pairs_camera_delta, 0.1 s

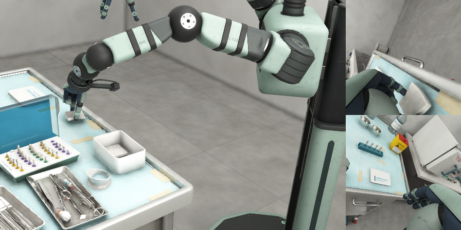R -157 -291 1383, -5 90 44, -99 -9 8, 81, tips 13 -10 103, 18 89 104, 3 90 105, -11 90 102. L -279 -7 1326, -21 90 38, 39 43 -81, 23, tips 13 -15 105, 12 -65 106, 5 -37 60, -8 -34 53. Camera 1474, 5 -90 -44

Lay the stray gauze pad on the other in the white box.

R: position x=+0 y=+0 z=+0 rotation rx=-0.1 ry=+0.0 rz=+0.1 | L: position x=+7 y=-25 z=-20 rotation rx=+0.0 ry=+0.0 rz=-0.1 grip=-2 thumb thumb_x=+0 thumb_y=-2 thumb_z=+0 index index_x=+0 index_y=+2 index_z=+0 middle middle_x=+0 middle_y=+0 middle_z=+1 ring ring_x=+0 ring_y=+0 ring_z=+0
